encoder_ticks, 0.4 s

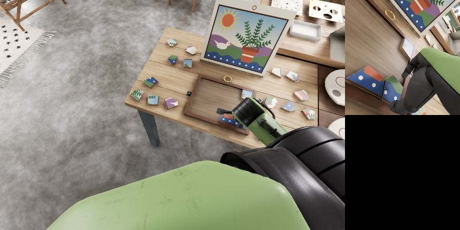R joints -25 41 127 -92 60, 297 -385 45, -22 -14 -96, 71 -70 -6, 35, tips 15 12 124, 15 81 125, 7 43 74, -10 40 66. Torso joints 749. Base. Head -17 64. Camera 109 -18 683, 42 -13 -90, -30 -95 0
1763,2509,3494,997,2729,35,15,12,124,15,81,125,7,43,74,-10,40,66,749,0,0,2048,1851,2779

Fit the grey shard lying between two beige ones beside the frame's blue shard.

1634,2686,3471,1289,2702,30,15,17,125,15,76,125,6,43,74,-10,40,66,749,0,0,2048,1851,2779
